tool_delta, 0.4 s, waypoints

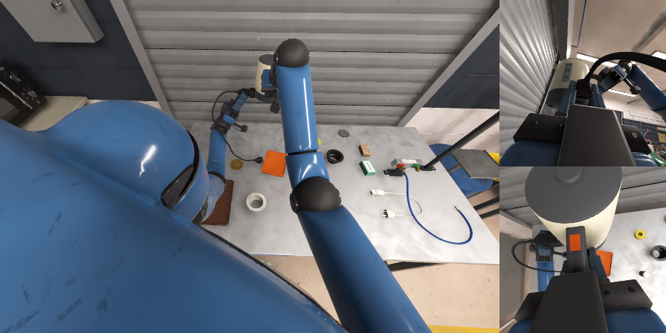R 76 363 575, -8 78 62, 100 5 6, 25. L -21 404 630, 56 -83 -1, -9 -5 -100, 27. Base. Head 43 54. Camera 1609, 0 81 58, 100 0 0

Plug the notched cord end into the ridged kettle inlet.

R500490502503501500475 L497505507497498500473 B500500500 E499500
